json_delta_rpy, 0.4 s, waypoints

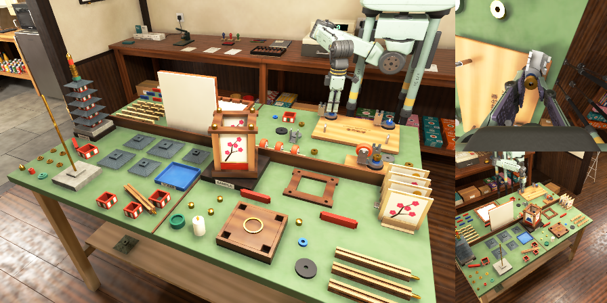R 567 -205 75, 0 0 -100, -98 -21 0, 23. Base. Camera 1796 -99 642, -74 -38 -56, -43 90 -5

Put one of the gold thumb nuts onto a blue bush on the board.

{"arm": {"position": {"x": -1.4, "y": 1.6, "z": 0.0}, "rotation": {"roll": 0.0, "pitch": 0.0, "yaw": -25.4}, "grip": 0.12}, "base": {"forward": 0.1, "left": -0.2, "turn_left": 0.0}}
